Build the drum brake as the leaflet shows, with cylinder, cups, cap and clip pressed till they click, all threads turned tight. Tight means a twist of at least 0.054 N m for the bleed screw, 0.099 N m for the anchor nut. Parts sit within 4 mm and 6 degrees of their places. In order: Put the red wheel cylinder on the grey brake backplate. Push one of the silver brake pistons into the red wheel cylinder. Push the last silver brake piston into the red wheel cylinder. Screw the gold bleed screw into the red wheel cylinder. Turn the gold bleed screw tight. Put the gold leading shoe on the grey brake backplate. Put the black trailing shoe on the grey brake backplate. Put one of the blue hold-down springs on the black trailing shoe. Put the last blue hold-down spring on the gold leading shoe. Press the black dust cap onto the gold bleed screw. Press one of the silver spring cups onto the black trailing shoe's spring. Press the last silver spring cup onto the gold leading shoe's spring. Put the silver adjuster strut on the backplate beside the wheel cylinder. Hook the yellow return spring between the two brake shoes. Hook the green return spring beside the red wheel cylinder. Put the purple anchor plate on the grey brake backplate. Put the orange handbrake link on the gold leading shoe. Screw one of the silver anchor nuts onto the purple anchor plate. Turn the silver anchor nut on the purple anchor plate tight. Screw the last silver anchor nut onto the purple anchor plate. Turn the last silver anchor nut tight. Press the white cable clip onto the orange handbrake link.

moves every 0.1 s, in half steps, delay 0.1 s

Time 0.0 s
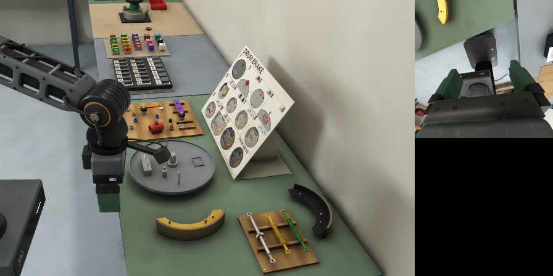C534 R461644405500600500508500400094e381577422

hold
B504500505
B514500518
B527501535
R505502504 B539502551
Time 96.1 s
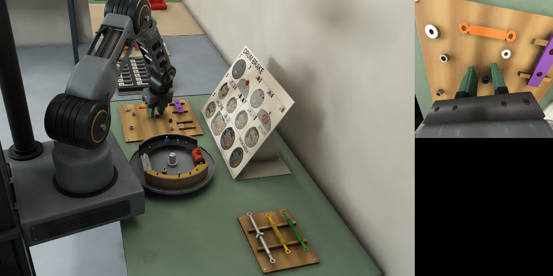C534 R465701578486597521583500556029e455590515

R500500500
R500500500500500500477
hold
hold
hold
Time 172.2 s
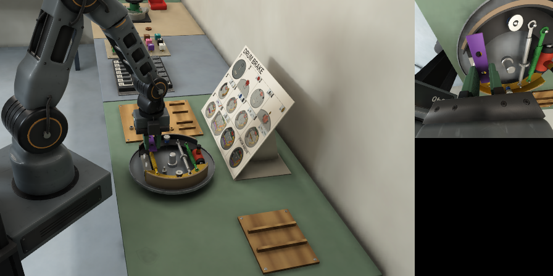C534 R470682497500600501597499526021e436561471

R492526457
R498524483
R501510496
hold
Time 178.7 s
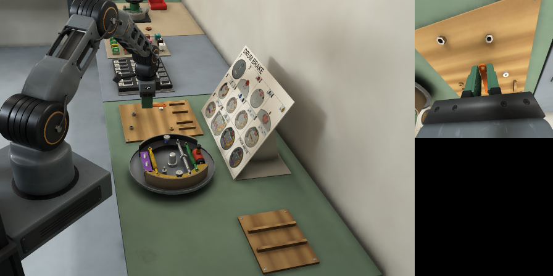C534 R459691572500600501482499598015e435589510

R531476388497512500500
R531478391498512499500
R531482391498512499500
R532484390500512500500
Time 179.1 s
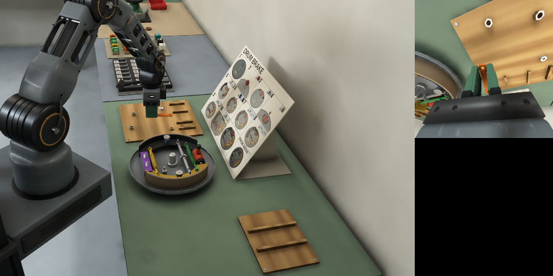C534 R466686547500600500490500600015e437575496

R534484388499512502500
R532486390497512500500
R531488391498512499500
R530490390498512499500
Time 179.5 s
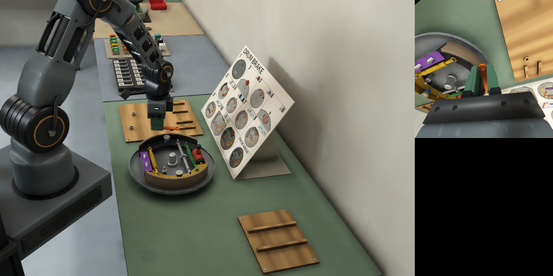C534 R472682526500600500498500600015e439567482

R532492387500512500500
R534496388500512500500
R533506392498512499500
R529516402497510500500
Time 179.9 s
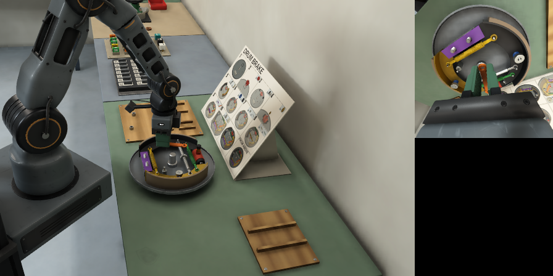C534 R480681499500600501509499600015e440562470

R521524436497508500500
R510530470
R503522492
R501508498
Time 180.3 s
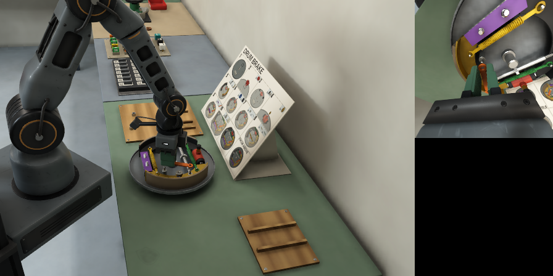C534 R484684484500600500515500599015e445563465

hold
hold
hold
R502506501501500498500
R502510501
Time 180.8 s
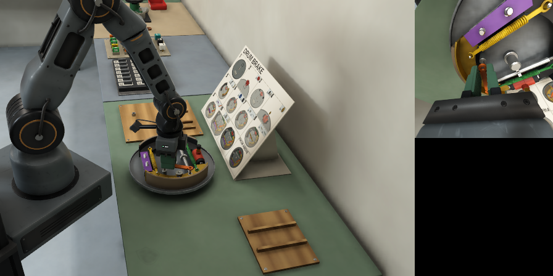C534 R484686484500600499515501599015e445564466

R500512500
R500512500
R500514500
R500516500
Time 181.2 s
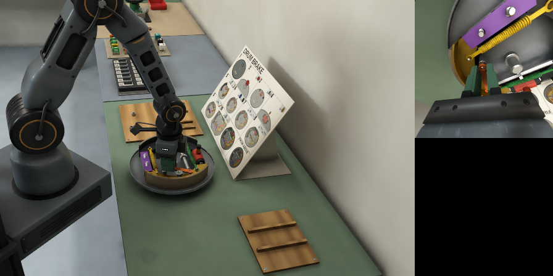C534 R484689484501600500515500599015e447565467

R500510500
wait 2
R500502500500500500510
R500502500500500500507
hold
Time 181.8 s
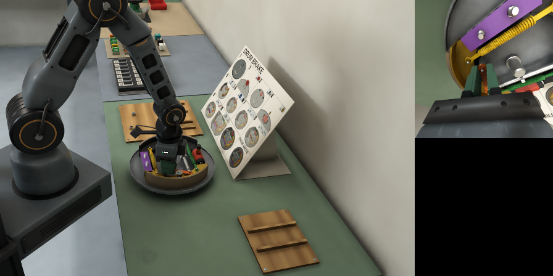C534 R484691484501600500515500599015e449566467

hold
hold
hold
R499488502
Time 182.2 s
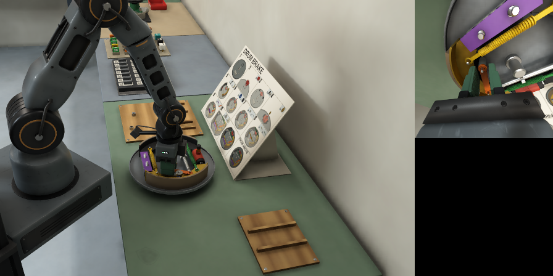C534 R484691484501600500515500599022e449566467

R499470504500498500500
R487460528500494500505
R467462565500486500500
R451472593500482500500
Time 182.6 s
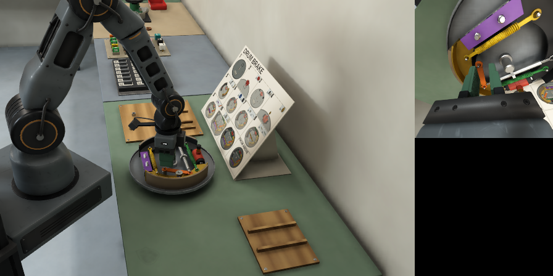C534 R482685488501600500511500599022e444564467

R445484604500480500500
R444496608500478500500
R443502607502478501500
R443508607502478501500
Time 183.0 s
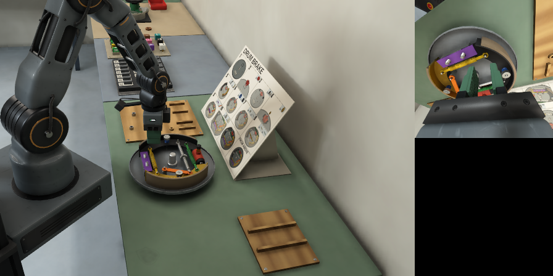C534 R470682511501600500495500600027e437563475

R444512608500478503500
R444516608500480503500
R444520605502480501500
R445528604502478501500
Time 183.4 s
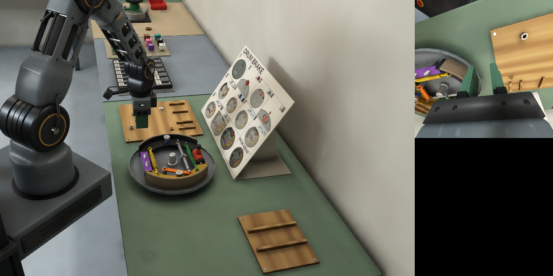C534 R459684532500600500481501598027e433568487

R449540599502480501500
R460546577502484501500
R479546542
R494534515
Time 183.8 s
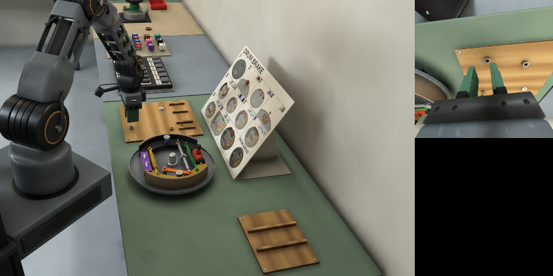C534 R448693553500600500466500594027e430577502

R499518504
hold
R500500500500498500500
hold
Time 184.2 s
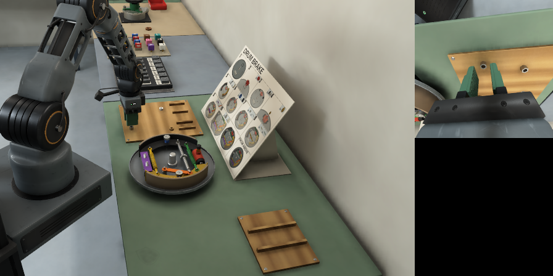C534 R447696554500600500466500594027e430580505

hold
R500514500
R501528498
R501530498
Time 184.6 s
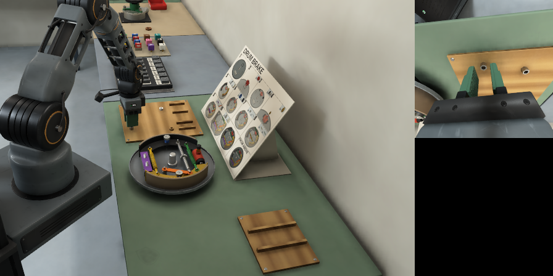C534 R447698554500600500465500594027e430581505

R500522500
R500512500
hold
hold
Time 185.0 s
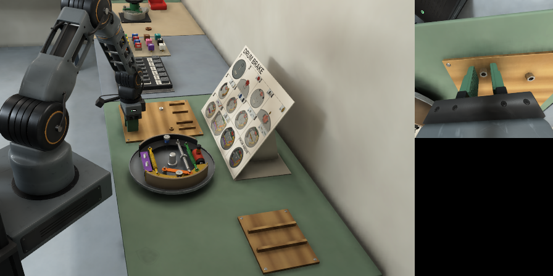C534 R448702554500600500465500594027e431584508

R498500499500500500473
hold
hold
hold
hold
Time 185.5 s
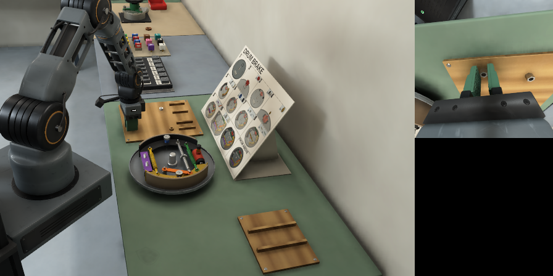C534 R447702554500600500465500594013e431584508

hold
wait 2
R501482498
R503462492
R512450464500502500500
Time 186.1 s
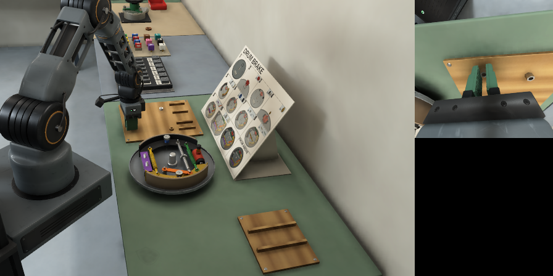C534 R447701554500600500465500594012e431583507

R523446432500504500500
R530450410500504500500
R533458402500504500500
R534466398500506500500
